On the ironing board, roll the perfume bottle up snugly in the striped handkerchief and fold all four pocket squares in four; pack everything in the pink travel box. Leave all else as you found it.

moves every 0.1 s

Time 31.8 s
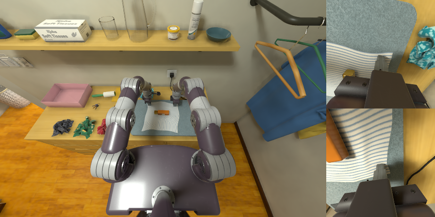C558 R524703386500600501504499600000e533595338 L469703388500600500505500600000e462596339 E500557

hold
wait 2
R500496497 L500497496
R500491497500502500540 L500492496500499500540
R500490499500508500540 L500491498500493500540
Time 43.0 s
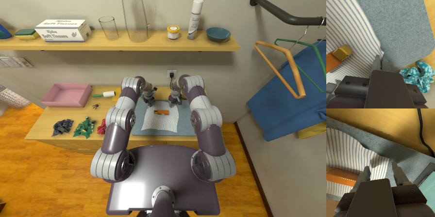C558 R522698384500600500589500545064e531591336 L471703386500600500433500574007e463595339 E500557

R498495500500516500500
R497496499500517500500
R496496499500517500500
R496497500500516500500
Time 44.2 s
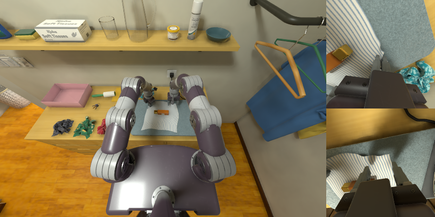C558 R519696385500600499600500498064e530590336 L471703386500600500433500574007e463595339 E500557

R493510510501506500500
R493512512501507500500
R495510510501507501500
R496507507501508501500
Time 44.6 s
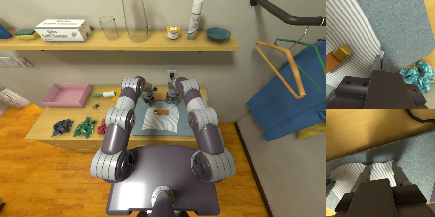C558 R516701389500600500599500487064e529598338 L471703386500600500433500574007e463595339 E500557

R497504505501507500500
R498502502501504500500
hold
hold
R500499499500500500500
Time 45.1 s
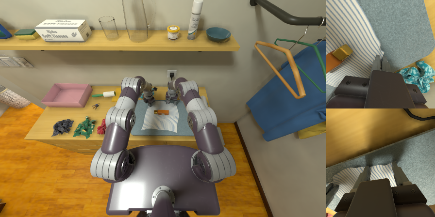C558 R515702390500600501598500482064e528600338 L471703386500600500433500574007e463595339 E500557

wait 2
R500500500
R500502499
R500503499
R500504499
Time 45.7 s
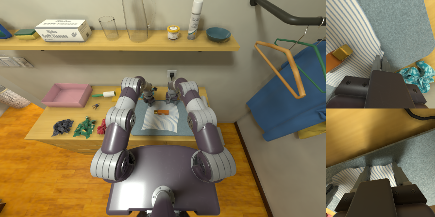C558 R515703390500600501598500482064e528601338 L471703386500600500433500574007e463595339 E500557

R500504499
R500504499
hold
hold
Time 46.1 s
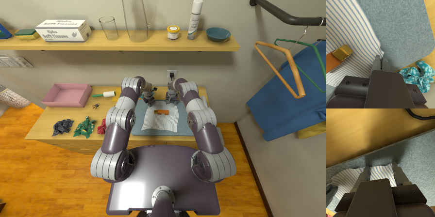C558 R515703391500600501598500482064e528601339 L471703387500600500433500574007e463595340 E500557

hold
hold
R499504499500500500493
hold
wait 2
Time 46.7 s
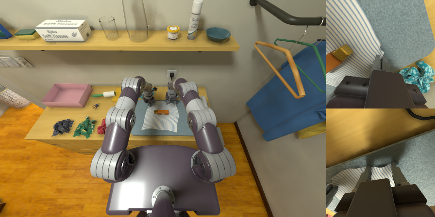C558 R515703391500600500598500482058e528602339 L471703387500600500433500574007e463595339 E500557

R499503499500500500493
hold
hold
R499504499
R499504499500500500493
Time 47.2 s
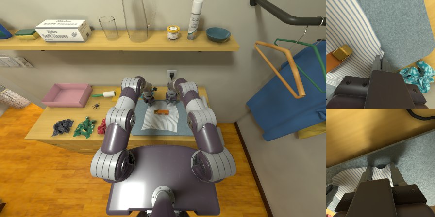C558 R515703391500600500598500482045e528602339 L471703387500600500433500574007e463595339 E500557

R499503499
hold
hold
R499504499500500500493
hold
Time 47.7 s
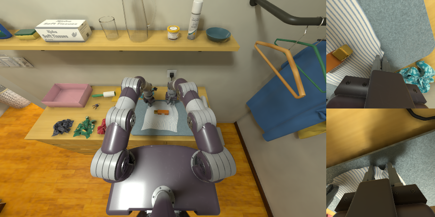C558 R515703391500600500598500482039e528602339 L471703387500600500433500574007e463595339 E500557

R499503499
hold
R499503499500501500493
hold
R499504498
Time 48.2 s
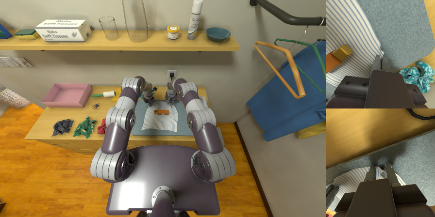C558 R515703391500600500598500482032e528602339 L471703387500600500433500574007e463595339 E500557

hold
R499503498500500500493
hold
R499503499
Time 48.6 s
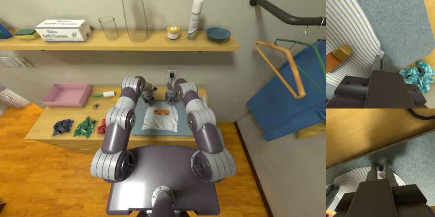C558 R514703391500600500598500482026e528602338 L471703387500600500433500574007e463595339 E500557

hold
R499504498500500500493
R499503499
R499503498
hold
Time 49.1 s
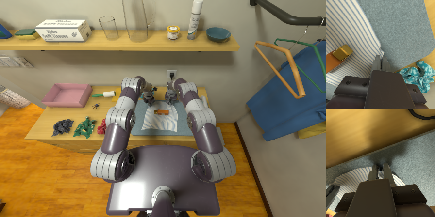C558 R514703391500600500598500482019e528602338 L471703387500600500433500574007e463595339 E500557

R499503498500500500493
hold
R499504499
hold
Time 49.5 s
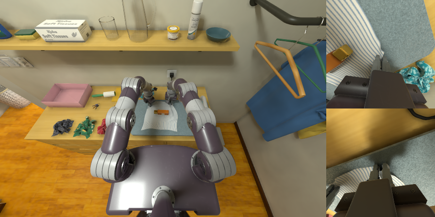C558 R514703391500600500598500482014e527602339 L471703387500600500433500574007e463595339 E500557

R498503499500500500494
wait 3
R499504498
hold
R498503498
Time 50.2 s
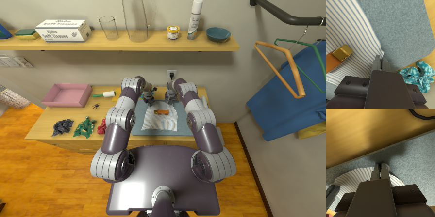C558 R514703391500600500598500482008e527602339 L471703387500600500433500574007e463595339 E500557

hold
hold
R499504499
hold
R499503499
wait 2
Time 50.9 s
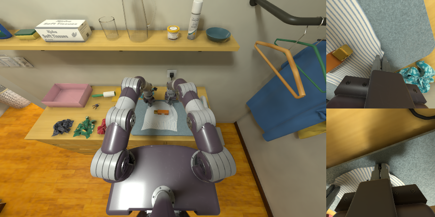C558 R514703391500600500598500482007e527603339 L471703387500600500433500574007e463595339 E500557

hold
hold
hold
R499504499
hold
R499503499
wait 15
R499504498
hold
R499503499
hold
hold
hold
hold
hold
hold
R499504498
hold
R499503499
hold
hold
hold
hold
hold
hold
R499504498
hold
R499503498
hold
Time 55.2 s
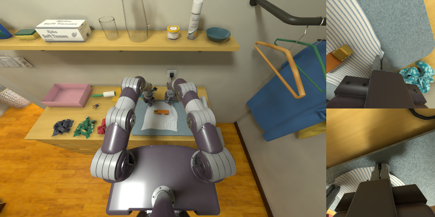C558 R514703391500600500598500482007e527602338 L471703387500600500433500574007e463595339 E500557

hold
R499493496502500500500 L500494496502501500500
R499483493504500500500 L499486494503501500500
R499477491505500500495 L499479493505500500495
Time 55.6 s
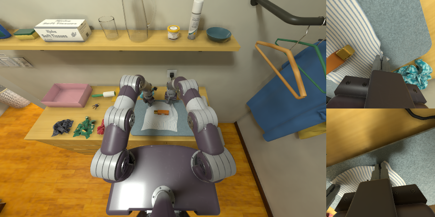C558 R514699389500600504598501482006e527597336 L471700384500600503433498574006e463591337 E500557

R500476487505500500500 L500479490505500500500
R500477484508500500500 L500480489508500500500
R501478482510500500500 L499482487510500500500
R501481479511500500500 L498484485511499500500
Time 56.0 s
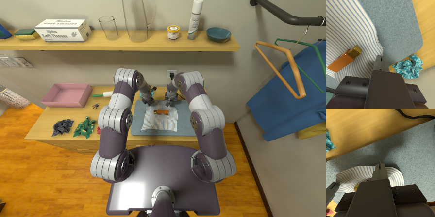C558 R514689383499598517598504482002e527581331 L471692380501599516433489574002e463578333 E500557

R500485477511500499500 L498487484511499501500
R500491480509500499500 L498491486510500501500
R501496484507500499500 L499495489508500500500
R501499487506500499500 L500497491506500500500
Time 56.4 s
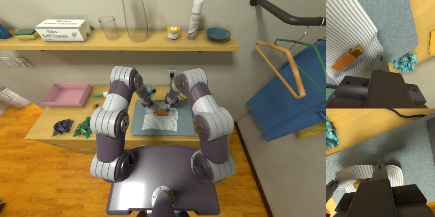C558 R513686376500595530598506482002e526572324 L471689375501596529433479571002e464572327 E500557

R501499487506500500500 L500498490506499500500
R501498485507500500500 L499498487508499501500
R501497482509500499500 L499497484509500501500
R501498480510500499500 L498497484509500500500
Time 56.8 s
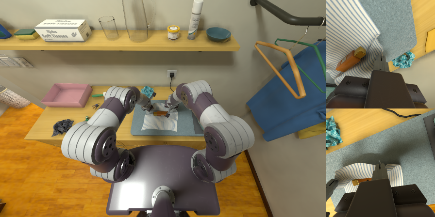C558 R513686369500591541598508484002e527575311 L471688370501592540433471569002e461578308 E500557

R501501481511500499500 L498498490
R502504482511500499500e506516466 L499500496502500500500
R502504487509500499500e502506482
R501503494505500500500e500501494
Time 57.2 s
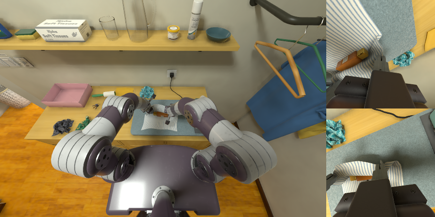C558 R513687363499585553598510485002e530581297 L471688369502590543434469568002e460582301 E500557

Re500500500
hold
hold
L498498500
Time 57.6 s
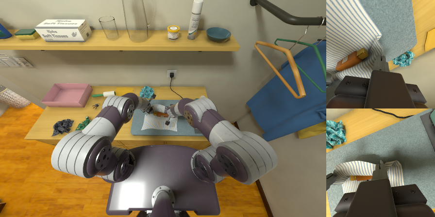C558 R513687363499584553598511485002e530581296 L471688368502590543434469568002e460582301 E500557

hold
R502500498 L498499499
R502501495499501498500 L498500495499498501500
R502502493 L499500491498498501500
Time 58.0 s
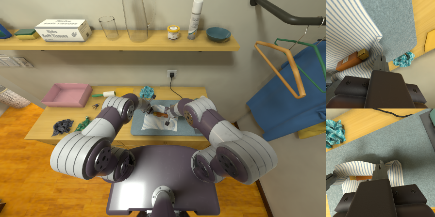C558 R513687362500585553598510484002e530581296 L471688367502591542433470568002e460582300 E500557

R502502492 L499499491498498501500
R502502492 L499500491497499501500
R502503493499501498500 L499500491497499501500
R502503494e496497505 L499502492
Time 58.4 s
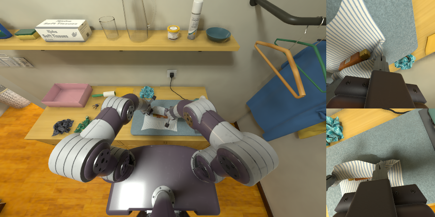C558 R513689359501585552598509484002e529581295 L471688363501592539433472568002e460581299 E500557

R501503494499500499500e497499504 L499502493498499500500
R501504494e498501501 L499503492498499500500
R501505494499500499500e498502501 L499504492498499501500
R501505494e498502502 L500505492498499501500
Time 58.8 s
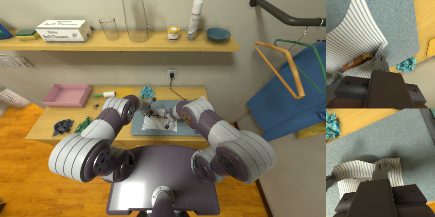C558 R513691356501586551598508484002e528581296 L471691360500593536432474569002e461581299 E500557

R501505494e497502502 L500504493498499500500
R501504496e498502502 L499504495
R501502498500500500500 L499502497499500500500
hold
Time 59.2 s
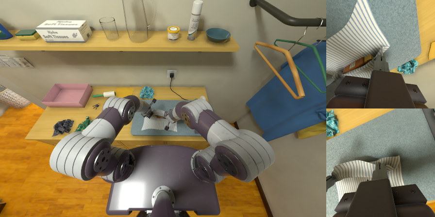C558 R513693355501586550598508484002e528582296 L471693359501594534432475569002e461582300 E500557

hold
hold
R501499496498500500500 L500500494499499501500
R501500491497500500500 L500500489497499501500
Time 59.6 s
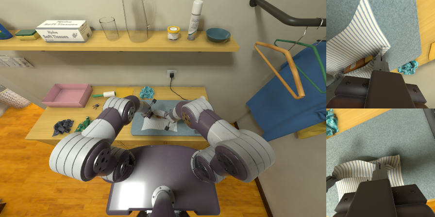C558 R513693354501587549598508484002e528582296 L471693357500594533432476569002e461582299 E500557

R501500490497500500500 L500500488497500501500
R501500491496500500500 L500500489497500501500
R501500493496500500500 L500502492496500501500
R500501494496500500500 L500503494496500500500
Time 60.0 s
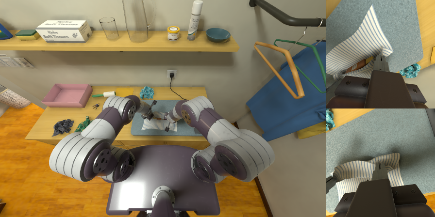C558 R513693351500590544598508483002e527580297 L471694354499596528432479570002e462581300 E500557

R501505496e496499508 L499505496e502499510
R501508498e497506505 L499508498499500500500
R501510499 L499510498
R502510498 L498509499
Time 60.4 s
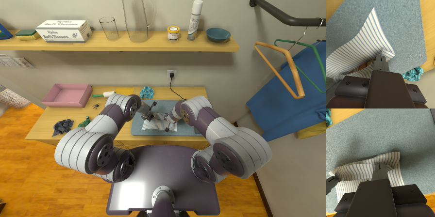C558 R513695350499590543598509483002e527581299 L471697353500596526432480571002e462582303 E500557

R502509499 L499505501
R502509501
R501506505 L498501505
R501505506 L498501507
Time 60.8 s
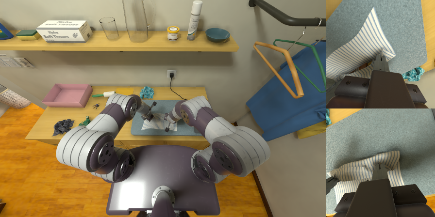C557 R513697352499590543598508483002e527582300 L471697354500596527433480571002e462582305 E500557

R502504509 L499502510
R502504511 L499502512500499501500
R502504514 L499502514
R502504515 L499501515
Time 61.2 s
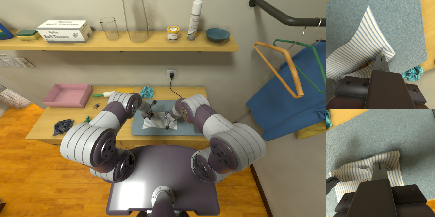C557 R513696356499590543598508483002e527583303 L471697358500596526433480571002e462583307 E500557

R502504516 L499501516
R502503515 L498501516
R501503511 L498501511
hold
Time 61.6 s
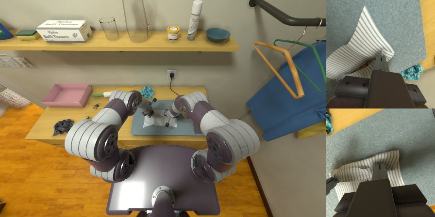C558 R513697360499590543598508483002e526583306 L471697361500597526433480571002e462584310 E500557

R502503502 L499501503
hold
hold
R501498501 L499496502
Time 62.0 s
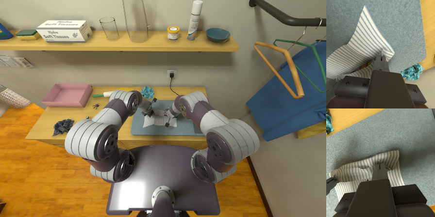C558 R513696360499590543598508483002e526583306 L471697362499596526433480571002e462584310 E500557

R501492501 L499490502
R501488501 L499486501
R501486499500500499500 L500485500
R500486498 L501484499500500500500
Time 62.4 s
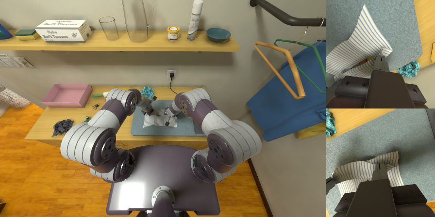C558 R513691359500590543598507484002e526578305 L471692361499596526432480571002e462580307 E500557

R499486498500500499500 L501484498
R499486499 L500485499
R499486499 L500486499
R499486499 L501486499
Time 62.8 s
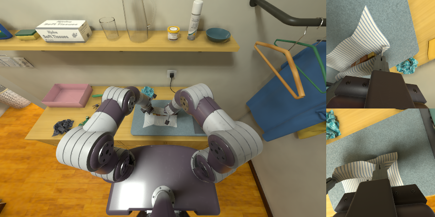C558 R513686359501590543598507484002e526573305 L471686361499596526432480571002e462575305 E500557

R500487499 L501486499
R500492499 L501491499
hold
hold
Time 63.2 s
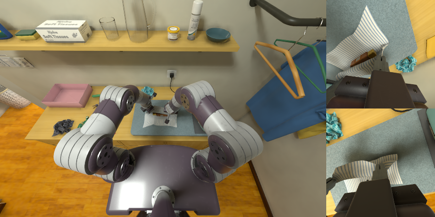C558 R512683359501590543598507484002e526570305 L471683361499597526432480571002e462573304 E500557

hold
hold
L500499498
hold
hold
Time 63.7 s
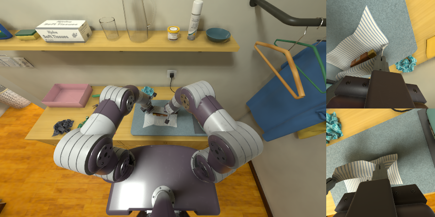C558 R512683359501590543598507484002e526570305 L471683361499596526432480571002e462573304 E500557

hold
hold
R501499510497500500500 L500500508498500499500
R501500520493500500500 L500500517497500499500
R501501523492500500500 L500501521497500500500
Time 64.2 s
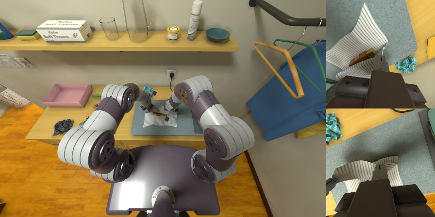C558 R513683364501593538598506483002e525568313 L471683365500597524432482571002e461574308 E500557

R501501521494500500500 L500501519497501500500
R501499520495500500500 L500500515497501500500
R501498517496500500500 L500500512498500499500
R502499516496501500500 L500500512498500499500
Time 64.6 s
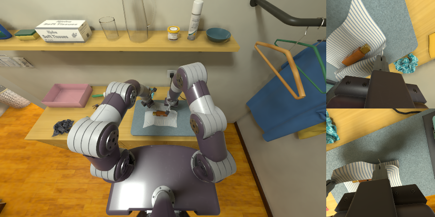C558 R513684371501596529598504483002e524567324 L471684372500598519433486573002e462577313 E500557

R501500518496500501500 L500502515498500500500
R501504520494500501500 L499506519497500500500
R501508522493500501500 L499510522496500500500
R500512523493499500500 L499513524496500500500
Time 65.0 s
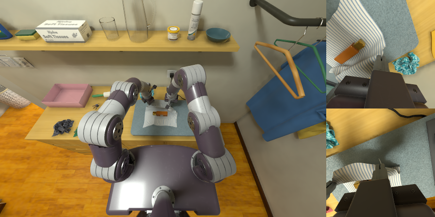C558 R513686380500598520598504481002e525573330 L471686380501599513433490573002e462584321 E500557

R501515522494499500500 L499515522496500500500
R502515520494500500500 L499516520496500500500
R502515516494500500500 L499515517497500500500
R502514514495500500500 L499514514498500501500
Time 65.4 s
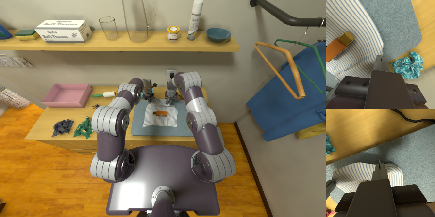C558 R513693388500599510598502482002e527586335 L471693389501600506433496574002e462596329 E500557

R502513512496500499500 L499513512498500501500
R502513511496500499500 L499513511498499500500e500522515
R503514509496500499500 L499513510498499500500
R503515508496500499500 L498513508498500500500
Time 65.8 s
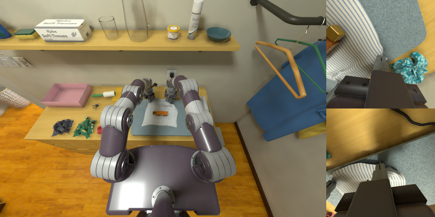C558 R513698394500600503598501481002e527598338 L471699394501600502433499574002e462604334 E500557

R502511506497500499500 L498510506498500501500
Le500509506
R503501499
R503500498
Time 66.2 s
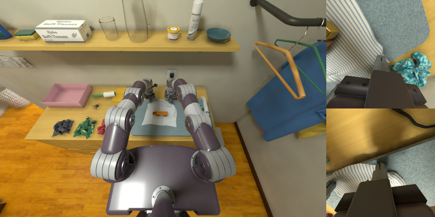C558 R513703395500600500598500481002e528606339 L471703396500600500433500574002e462610336 E500557

hold
hold
R502501499 L499500500
R503503498500499499517e500505499 L499502500501499501514e500501503
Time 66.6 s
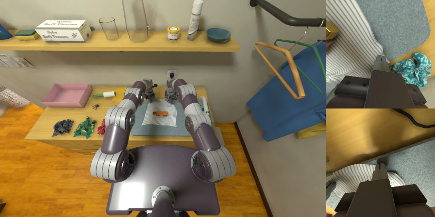C558 R513703396499600500598501482002e528607339 L471703396500600500433500574002e462610337 E500557

R505502498 L498501501501499501511e500500503
R508501499501500499530e501503501 L497500501501499501523e499500503
R510500499e505500501 L497499501e498501503
R512499498500500499519 L497498501500500500517e498502503
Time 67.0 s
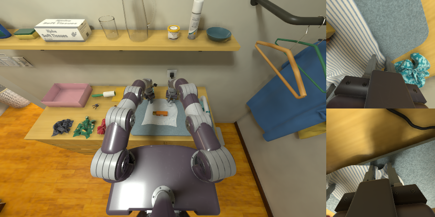C558 R517703395500600501598500482050e529605339 L470703397500600501432499573039e462608338 E500557

R511499498 L498498501e498503502
R508498499 L499498500e499501502
R505493497 L499493498
R502485495 L500485496
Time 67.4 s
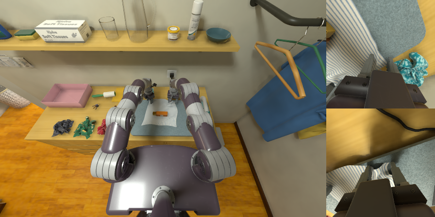C558 R519702395501600500598499482056e531604339 L469702397500600500432499574040e461608338 E500557

R500475493 L500475493
R499471492 L500471491
R500479494 L500480492
L500492496
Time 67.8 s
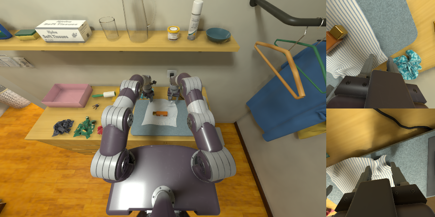C558 R519693393501600501598499482056e531594338 L469693395500600501432499574040e461597337 E500557

hold
R500500499
hold
hold
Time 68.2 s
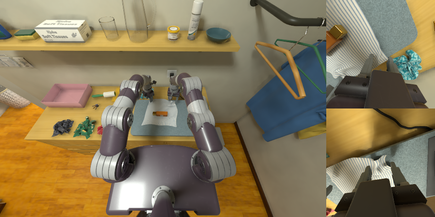C558 R519693393501600500598499482056e531594337 L469693394500600500432499574040e461597336 E500557

hold
hold
hold
L501499498
